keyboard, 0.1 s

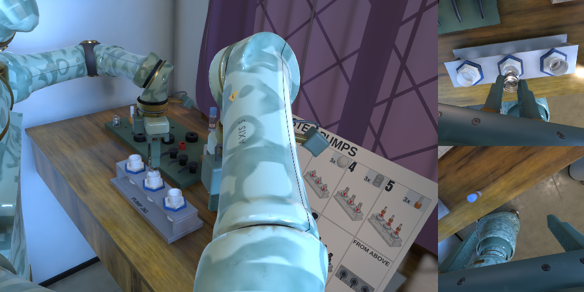R 46 331 359, 0 100 0, 39 0 -92, 110. L -117 474 744, 0 100 0, 34 0 -94, 22. Base. Camera 614, 4 50 87, 100 -8 0

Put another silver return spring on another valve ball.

L> f2 x22
